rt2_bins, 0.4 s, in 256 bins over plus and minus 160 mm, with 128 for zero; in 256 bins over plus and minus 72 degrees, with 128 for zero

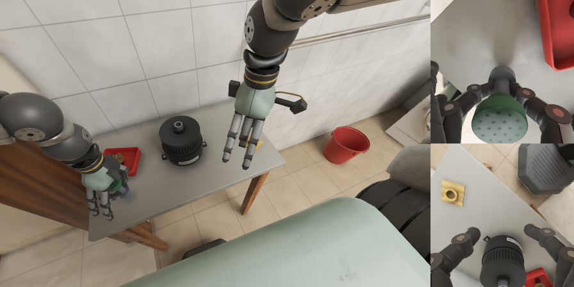R 365 -199 234, 0 -1 -100, -74 67 -1, 54, tips 0 -37 144, 23 103 129, 0 35 146, -23 102 129. L 413 183 64, -1 0 -100, 79 -61 0, 11, tips 0 15 144, 23 -82 144, 0 -14 146, -23 -79 145. Base. Camera 124 -25 557, 57 -20 -79, -33 -94 0

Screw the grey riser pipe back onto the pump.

0 128 128 128 128 128 128 144 128 128 128 128 128 128 128 128 128 128 128 128 132 122 138 128 129 140 255 128 128 128 128 128 128 128 128 128 128 129 129 128 128 128
